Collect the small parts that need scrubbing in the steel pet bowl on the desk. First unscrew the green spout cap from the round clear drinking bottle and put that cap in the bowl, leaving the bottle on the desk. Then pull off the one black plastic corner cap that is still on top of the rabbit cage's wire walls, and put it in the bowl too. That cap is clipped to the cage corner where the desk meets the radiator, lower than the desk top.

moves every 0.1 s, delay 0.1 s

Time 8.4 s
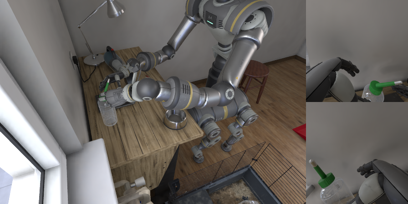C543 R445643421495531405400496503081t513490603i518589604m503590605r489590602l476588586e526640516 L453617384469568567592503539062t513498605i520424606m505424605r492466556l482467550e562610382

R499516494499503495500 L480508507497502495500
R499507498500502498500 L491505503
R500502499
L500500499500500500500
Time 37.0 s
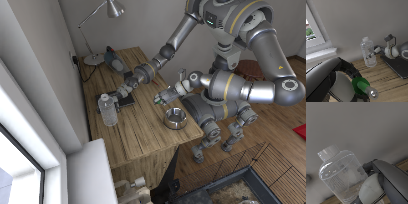C543 R444656401495531405400500505081t512489603i518589604m504590605r490590602l476588586e523632498 L514645402471591531588512546034t513489604i520443605m505442605r491464547l482465543e614591359

R500482533500500499500 L542526500497512485500
R499477537502499497500 L531519500498509489500
R497471535504497494500 L520512500499505493500
R494462533508494491500e471488540 L509506500500502496500
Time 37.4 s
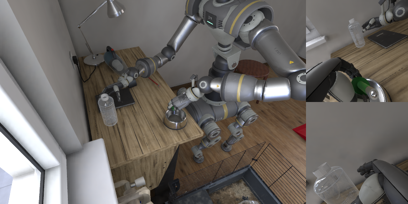C543 R444646416498534406400505504081t512489603i517589604m504589605r490590602l476588586e523637513 L528653402490595531594499534034t513489604i520443605m505442605r491464547l482465543e620586359

R492456531512491489500e455471542
R488450531514488492500
R486449531513486497500
R484448532509485505500
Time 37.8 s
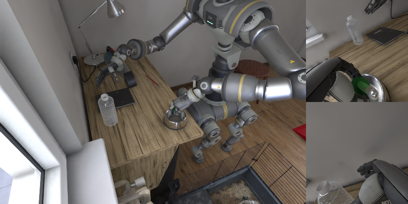C543 R440626430516550415402516491081t512489603i517589604m504589605r490590602l476588586e505623528 L529654402492595531594497533034t513489604i520443605m505442605r491464547l482465543e620586359

R484451534504485512500
R486458532500487516500
R489466527498489516500
R493477519497493514500e499496514
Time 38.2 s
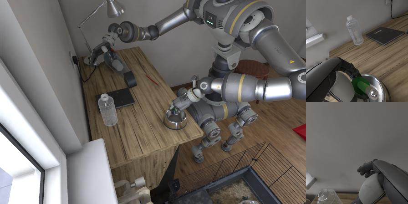C543 R435609443521556420404496472081t512489603i517589604m504589605r490590602l476588586e498613539 L529654402492595531594497533034t513489604i520443605m505442605r491464547l482465543e620586359

R495485513497496510500
R498494506499498505500
hold
hold
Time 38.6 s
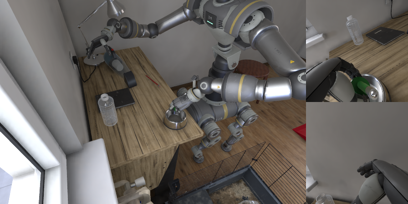C543 R433605447519557420406487469081t512489603i517589604m504589605r490590602l476588586e498613542 L529654402492595531594497533034t513489604i520443605m505442605r491464547l482465543e620586359

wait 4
R500500500
hold
hold
hold
Li500510498
hold
hold
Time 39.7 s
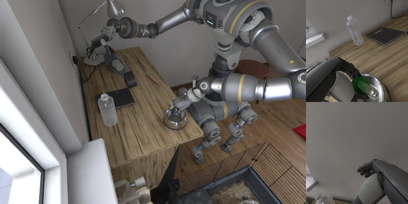C543 R433605447519557420406487469081t512489603i517589604m504589605r490590602l476588586e499613542 L529654402492595531594497533034t513489604i521443605m506442605r491464547l482465543e620586359

hold
hold
hold
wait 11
Lt503476495i498510497m499511497
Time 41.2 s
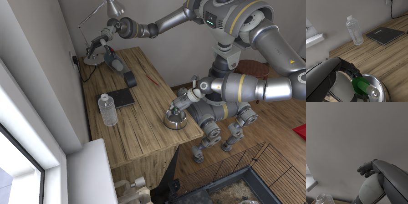C543 R433605447519557420406487469081t512489603i517589604m504589605r490590602l476588586e499613542 L529654402492595531594497533034t513489604i521443606m506442605r491464547l482465543e620586359

hold
hold
hold
hold
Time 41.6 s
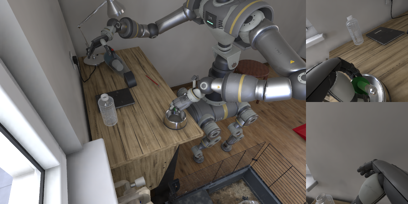C543 R433605447519557420406487469081t512489603i517589604m504589605r490590602l476588586e499613542 L529654402492595531594497533034t514489604i521443606m505442606r491464547l482465543e620586359

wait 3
Lt501477496
hold
L500503500
L500508500
L501515500
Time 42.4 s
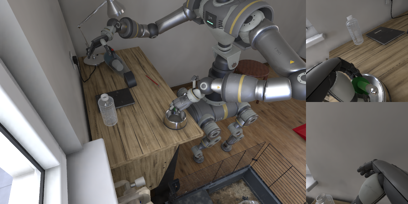C543 R433605447519557420406487469081t512489603i517589604m504589605r490590602l476588586e499613542 L529655402492595531594497533034t514489605i521443606m505442606r491464547l482465543e620587359

L500520500
L500521500t500477495
L500519500
L500514500
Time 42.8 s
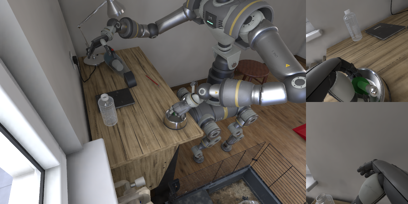C543 R433605447519557420406487469081t512489603i517589604m504589605r490590602l476588586e498613542 L529664402492595531594497533034t513489605i521443606m505442606r491464547l482465543e618591360

L500509500
L500505500
hold
hold
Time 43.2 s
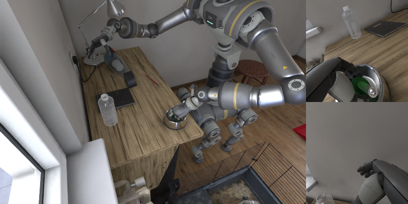C543 R433605447519557420406487469081t512489603i517589604m504589605r490590602l476588586e498613542 L529666402492595531594497533034t513489605i521443606m505442606r491464547l482465543e618592360

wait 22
Lt500482497i498508498m500509497
Lt500494499i499503499m500503499
Lt500501500i500499500m500499500
hold
L500500500500499500500i501499500m500499500
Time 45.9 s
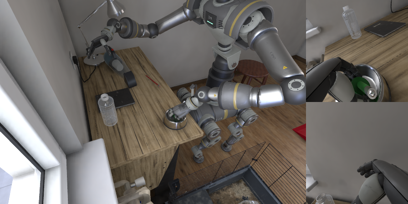C543 R433605447519557420406487469081t512489603i517589604m504589605r490590602l476588586e498613542 L529666402492595531594497533037t513491604i520442606m505441606r491464547l482465543e618592360

Lt501500500i500499500m500499500
L500497500500500500500t500502500i500497500m500497500
L500493500500501500500t500505500i500492500m500492500r500500501l500500501
L500487500i500490500m500491500r500501503l501502503
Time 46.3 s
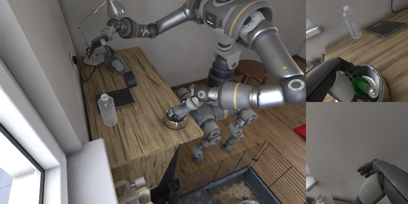C543 R433605447519557420406487469081t512489603i517589604m504589605r490590602l476588586e498613542 L529666402492595531594497534041t513492604i521439606m505438606r491464547l482465543e618591360

L500481500t500502500r501503504l500502504
L500473499t500499500i499496500m500497499r500501505l500501502
L500467498t500497500l500500501
L498464495501497501500t500496500r500500503l501500501
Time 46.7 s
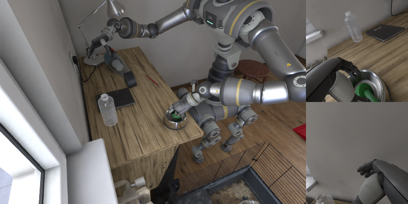C543 R433605447519557420406487469081t512489603i517589604m504589605r490590602l476588586e498613542 L529656402492595531594497533052t513495604i520431606m505431605r492466552l482467546e620586359

L495464491503492501500
L491470485507484502500r500500502l500500501
L486478478510477503500r500500502l500500501
L484487470513472504500l500500501
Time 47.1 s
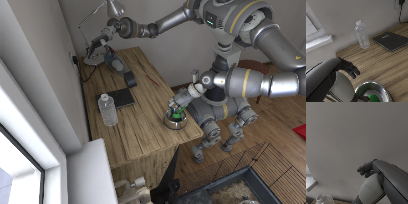C543 R433605447519557420406487469081t512489603i517589604m504589605r490590602l476588586e498613542 L526642397484592535587496548049t513492605i520430606m505431605r492466554l482467547e623581359

L483493465515468503500l500500501
L486501463518467501500l500500501
L488507463520468500500l500500501e495501499
L492514461521469498500l500500501
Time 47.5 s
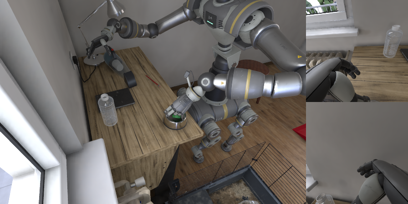C543 R433605447519557420406487469081t512489603i517589604m504589605r490590602l476588586e499613542 L519640383463582544557482580049t513491604i520430606m505430605r492466555l482467549e622581359

L496519461522470496500
L502527463524472493500l501500501
L506532463526474492500
L510538464526475492500
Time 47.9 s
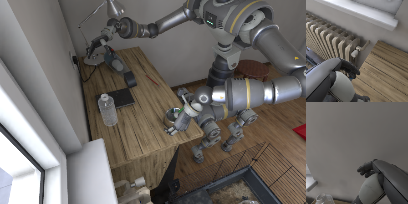C543 R433605447519557420406487469081t512489603i517589604m504589605r490590602l476588586e498613542 L517649367449569551518450585049t513491604i520430606m505430605r492466555l482467550e619584359

L514542465525475493500
L519547466524477493500
L522550467522479493500
L524553470518480494500
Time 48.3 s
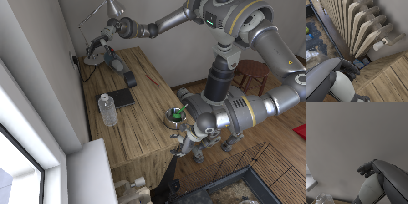C543 R433605447519557420406487469081t512489603i517589604m504589605r490590602l476588586e498613542 L523667352437556554484423561049t513491604i520430606m505430605r492466556l482467550e616591360

L525554472516481495500e488524506
L527555475514482497500
L527554478512482499500
L527551483510483500500
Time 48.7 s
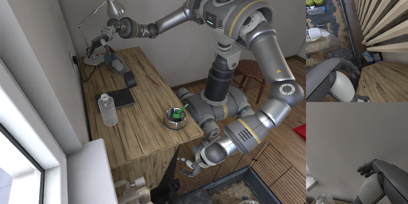C543 R433605447519557420406487469081t512489603i517589604m504589605r490590602l476588586e498613542 L534690340426548547466413535049t513491604i520430606m505430605r492466556l482467550e611603363

L524544487508485501500
L519531492506488501500
L512519496503492500500
L506508498501496500500
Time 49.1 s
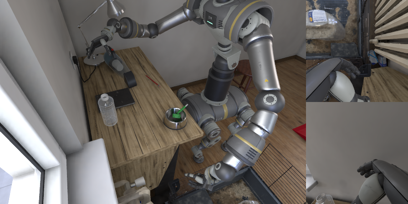C543 R433605447519557420406487469081t512489603i517589604m504589605r490590602l476588586e498613542 L542706335417542537462409518049t513491604i520430606m505430605r492466556l482467550e608614369

L502503500
hold
hold
hold
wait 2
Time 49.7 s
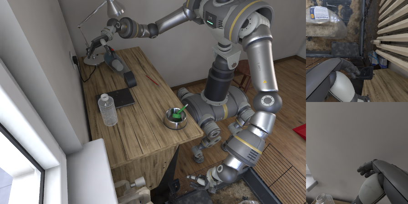C543 R433605447519557420406487469081t512489603i517589604m504589605r490590602l476588586e498613542 L543708335417542535461409517049t513491604i520430606m505430605r492466556l482467550e608615369

R500502500 L500502500
R499511499500500499500e495504506 L502510501501500499500e501511501
R498523499e489512511 L503519501501500498500e505522501
R497532499501500498500e486520514 L504528501e507529500
R498532499e486523513 L501529500500500499500e505531501
